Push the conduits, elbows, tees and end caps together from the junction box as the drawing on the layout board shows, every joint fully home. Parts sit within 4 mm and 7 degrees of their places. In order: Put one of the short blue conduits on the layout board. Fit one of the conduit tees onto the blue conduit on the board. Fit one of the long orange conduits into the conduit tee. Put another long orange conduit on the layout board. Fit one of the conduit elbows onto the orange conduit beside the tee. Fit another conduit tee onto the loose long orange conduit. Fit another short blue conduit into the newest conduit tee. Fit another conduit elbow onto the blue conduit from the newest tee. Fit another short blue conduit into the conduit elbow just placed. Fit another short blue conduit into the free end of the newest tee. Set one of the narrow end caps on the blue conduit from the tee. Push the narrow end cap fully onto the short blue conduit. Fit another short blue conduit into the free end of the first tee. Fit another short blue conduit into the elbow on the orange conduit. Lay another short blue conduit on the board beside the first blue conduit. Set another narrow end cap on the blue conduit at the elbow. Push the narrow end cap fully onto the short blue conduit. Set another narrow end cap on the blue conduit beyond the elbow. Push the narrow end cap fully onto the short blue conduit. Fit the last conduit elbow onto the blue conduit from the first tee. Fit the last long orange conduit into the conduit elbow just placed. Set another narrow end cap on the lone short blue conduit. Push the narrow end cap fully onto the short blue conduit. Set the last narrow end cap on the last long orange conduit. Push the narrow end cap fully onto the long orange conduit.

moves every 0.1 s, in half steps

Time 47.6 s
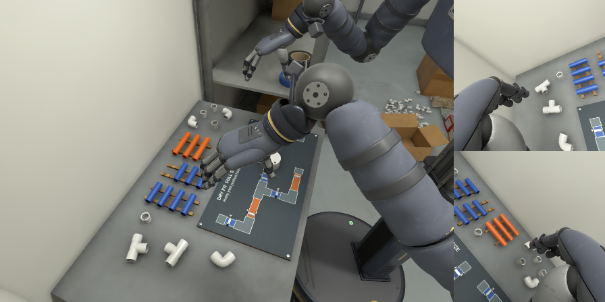C547 R531604423500600500400500505096t515488623i521606624m504606625r487607622l472604602e612600457 L507599330500600500600500495096t515512623i521394624m504394625r487393622l472396602e580585273

hold
Lm500502500
Li498500500m500519499r500511501l500502501
Li496500500m500544485r500542494l502524507
Li495500500m501554462r502563467l506554496
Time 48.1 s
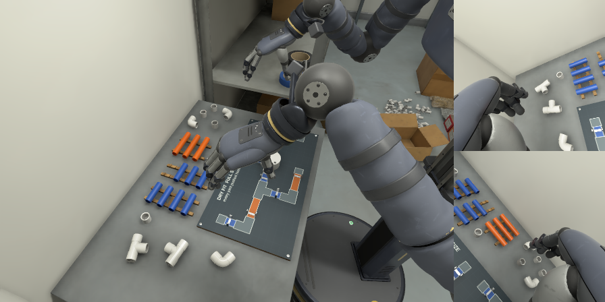C547 R531604423500600500400500505096t515488623i521606624m504606625r487607622l472604602e612600457 L507599330500600500600500495085t515512623i518395624m504430616r487425619l473413608e580585273

Lm502539457r503549448l507560468
Li498500500m502516471r502521458l505536455
Lm501503488l501510466
Lm500501494l500499485
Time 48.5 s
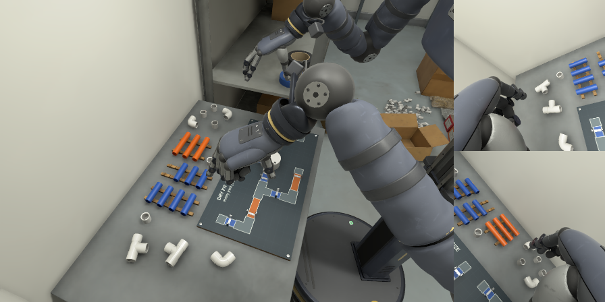C547 R531604423500600500400500505096t515488623i521606624m504606625r487607622l472604602e612600457 L507599330500600500600500495072t515512623i515395624m506456578r490461570l478462564e580585273

Lm500500495r500500498
R510502495498496506500 Lr500500498l500499497
R529504488495488518500 Lm500500499r500500498
R552508477490478529500 Lr500500498
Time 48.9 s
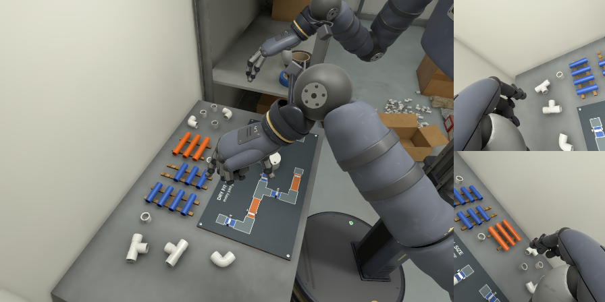C547 R534605421492600497400492499096t515488623i521606624m504606625r487607622l472604602e618600459 L507600330500600500600500495072t515512623i515394624m506456574r490461568l478461560e580585273

R572512469485472541500 Ll501500500
R583512463483468547500 Lr500499499
R583512463483466549500 Lr500499499
R577514463483466549500
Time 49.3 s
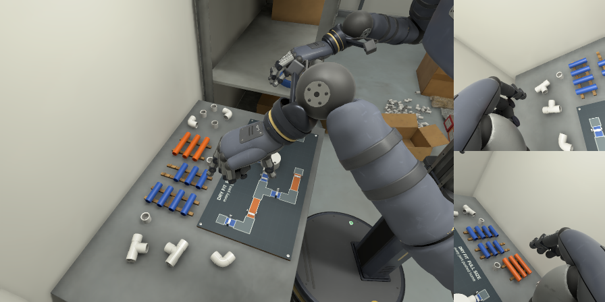C547 R550607413462590480412458479096t515488623i521606624m504606625r487607622l472604602e653590467 L507599330500600500600500495072t515512623i515394624m506456574r490460567l479461560e580585273

R573516463483466547500
R572518465483466547500
R577520463481466549500
R583520461481464551500
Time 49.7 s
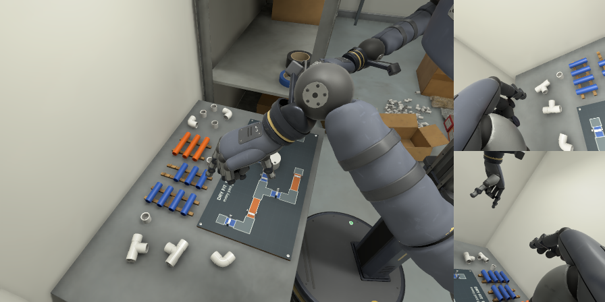C547 R565610404441568457439427468096t515488623i521606624m504606625r487607622l472604602e671574473 L507599330500600500600500495072t515512623i515394624m506456574r490460566l479461560e580585273

R574516465483466545500
R556514473486474535500
R531510484491484521500
R510506493
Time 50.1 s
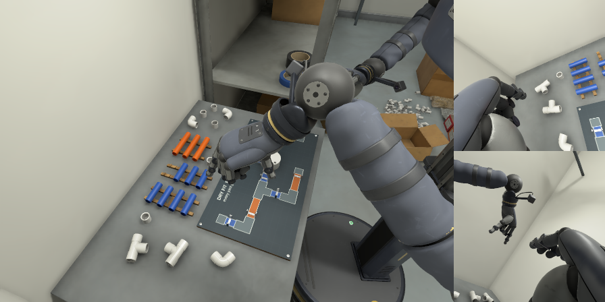C547 R575611398435550442463413467096t515488623i521606624m504606625r487607622l472604602e671572475 L507599330500600500600500495072t515512623i515394624m506456574r490460566l479461560e580585273

hold
R500500500
hold
B500500497
B500500489
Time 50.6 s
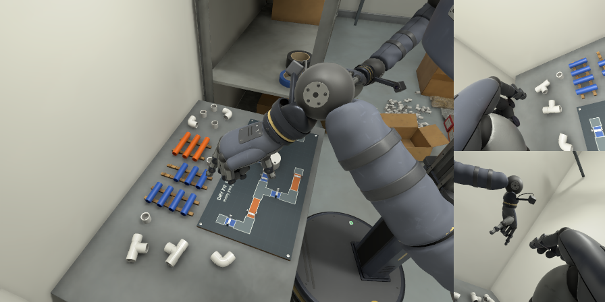C547 R575611398436550442463413467096t515488623i521606624m504606625r487607622l472604602e671572475 L507599330500600500600500495072t515512623i515394624m506456574r490460566l479461560e580585273

B500500478
L500500502 B500500467
B500500456
B500500447
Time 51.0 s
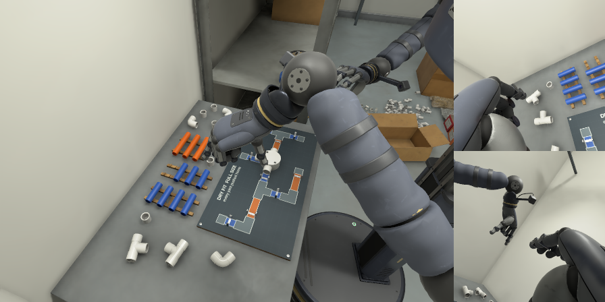C547 R578611404431550448460413470096t515488623i521606624m504606625r487607622l472604602e680572472 L504599342500600500599500486072t515512623i515394624m506456574r490460566l479461560e571585279

R502500502 L500498504 B500500439
B500500433
B500500427
B500500423
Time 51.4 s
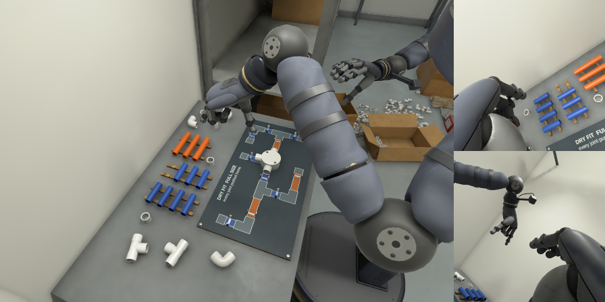C547 R586611415422550463455413479096t515488623i521606624m504606625r487607622l472604602e699572462 L501599369500600500594500467072t515512623i515394624m506456574r490460566l479461560e555585295

B500500421
B500500420
B500500420
R500500500 B500500421
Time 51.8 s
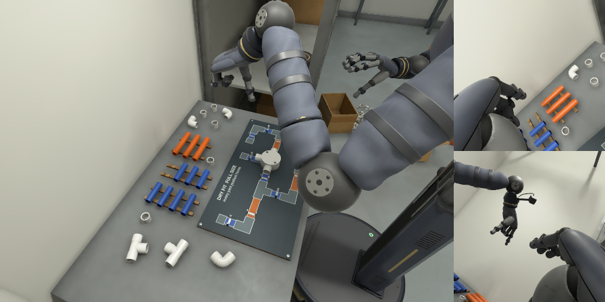C547 R598611427415550482451413490096t515488623i521606624m504606625r487607622l472604602e719572445 L505599402500600500584500446072t515512623i515394624m506456574r490460566l479461560e539585317

B500500425
B500500431
B500500438
B500500445
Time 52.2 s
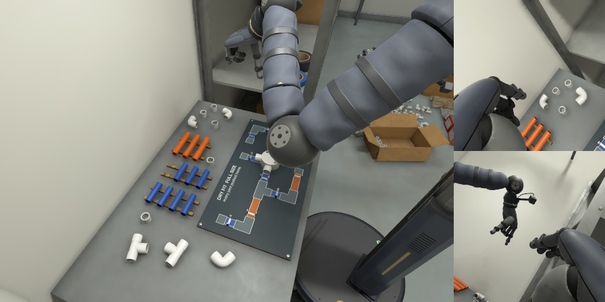C547 R611611434413550500450413501096t515488623i521606624m504606625r487607622l472604602e733572426 L515599429500600500571500429072t515512623i515394624m506456574r490460566l479461560e530585338

L500500498 B500500454
B500500464
L498500498 B500500474
B500500485
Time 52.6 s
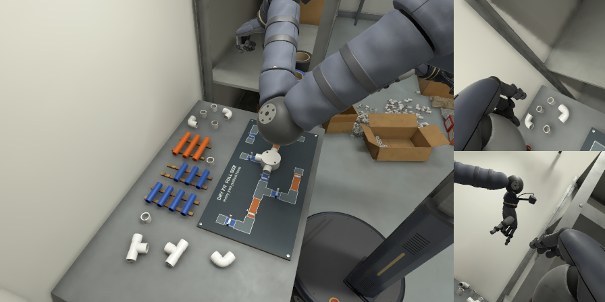C547 R619611436414550510450413506096t515488623i521606624m504606625r487607622l472604602e739572415 L522599443500600500562500422072t515512623i515394624m506456574r490460566l479461560e527585351

R498500498 L498500496
hold
R498500500
hold
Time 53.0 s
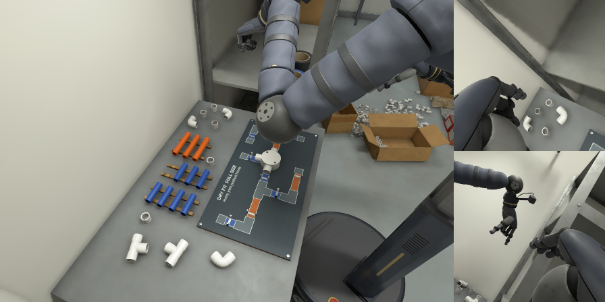C547 R619611436414550511450413507096t515488623i521606624m504606625r487607622l472604602e739572414 L523599443500600500561500421072t515512623i515394624m506456574r490460566l479461560e527585352

hold
L500500502
hold
L500500500
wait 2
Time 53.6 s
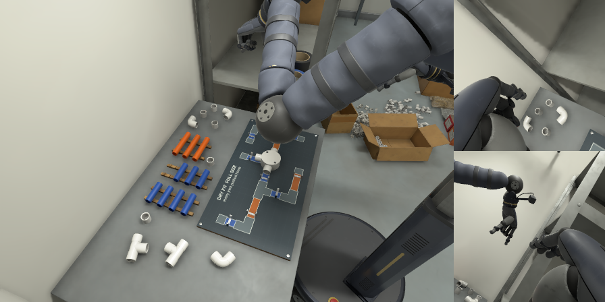C547 R619612437414550511450413507096t515488623i521606624m504606625r487607622l472604602e739572414 L522599444500600500561500421072t515512623i515394624m506456574r490460566l479461560e527585351

R500502500 L500502500
R500512500e500512500 L500512500e500512500
R500526500e500528500 L500528500e500528500
R500542500e500540500 L500542500e500540500
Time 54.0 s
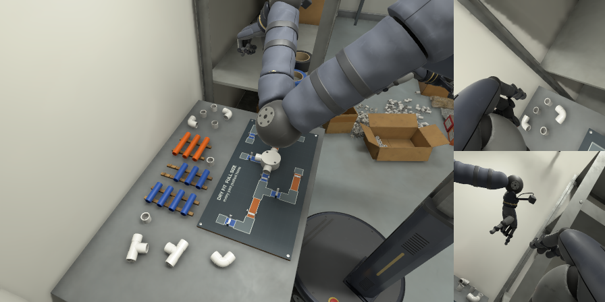C547 R619616437414550511450413507096t515488623i521606624m504606625r487607622l472604602e739575414 L523603444500600500561500421072t515512623i515394624m506456574r490460566l479461560e527588351

R500552500e496546500 L500552500e502544496
R500550500e496546500 L500550500e502544496
R500542500e500542500 L500542500e500542500
R500540500e500542500 L500540500e500542500
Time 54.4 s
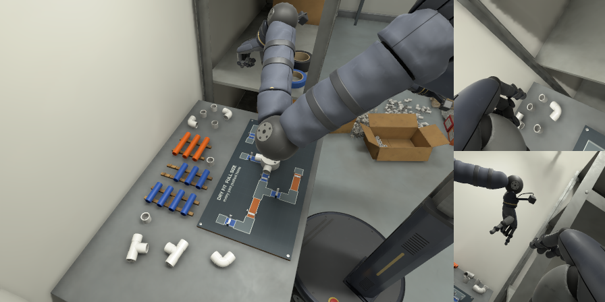C547 R619626437414550511450413507096t515488623i521606624m504606625r487607622l472604602e739585414 L523614444500600500561500421072t515512623i515394624m506456574r490460566l479461560e527597351

R500540500e500540500 L500538500e500542500
R500538500e500540500 L500538500e500540500
R500540500e500540500 L500540500e500540500
R500538500e502540500 L500538500e498540500
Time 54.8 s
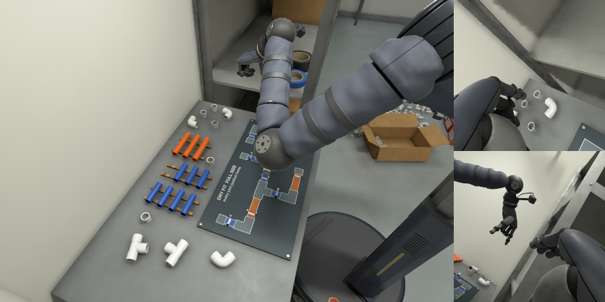C547 R619635437414550511450413507096t515488623i521606624m504606625r487607622l472604602e739593414 L523623444500600500561500421072t515512623i515394624m506456574r490460566l479461560e528606351

R500528500e504536500 L500528500e496538506
R500514500e504520500 L500512500e496522506
hold
hold
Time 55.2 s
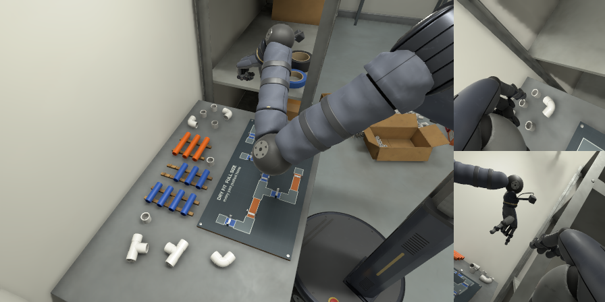C547 R619637437414550511450413507096t515488623i521606624m504606625r487607622l472604602e739598414 L523625444500600500561500421072t515512623i515394624m506456574r490460566l479461560e527611352

hold
R500500500
L498502498t500497501i500503501
L491506485500498500500t500489502i500511502
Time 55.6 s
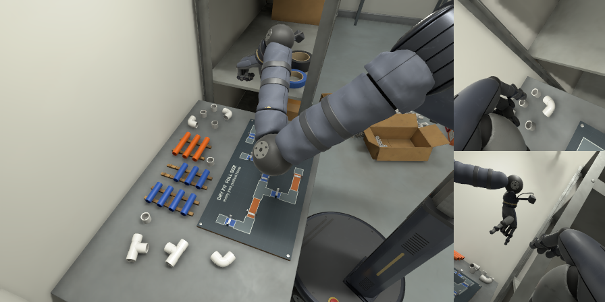C547 R619637437414550511450413507096t515488623i521606624m504606625r487607622l472604602e739598414 L522625443500600500562500421069t515510624i515397624m506456574r490460566l479461560e527611351

L482510469500494500500t500489501i500511501
L468518444500490500500t500488500i500513500
L455524421500488500500t500491500i500511500
L450526411500486500500t500489500i500512500
